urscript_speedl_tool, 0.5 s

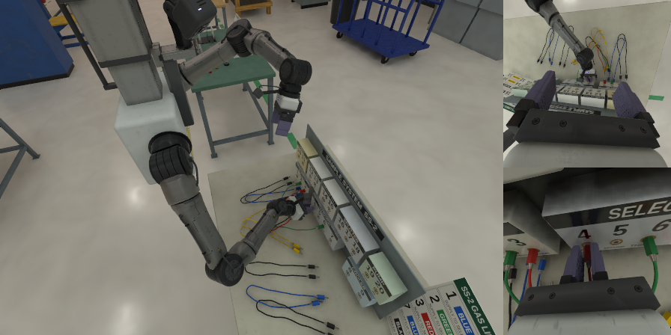R 197 949 589, 83 49 28, 32 0 -95, 15. L 60 510 639, -28 91 -29, -8 28 96, 94. Base. Camera 1033, -5 74 67, 100 6 0

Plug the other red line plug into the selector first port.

speedl(in_tool([-0.002, 0.000, -0.001, 0.00, 0.00, 0.00]), a=5) # right
rq_move(255) # right
speedl(in_tool([0.000, 0.000, 0.000, 0.00, 0.00, 0.00]), a=5) # left
rq_move(0) # left
set_base([0.000, 0.000, 0.000])
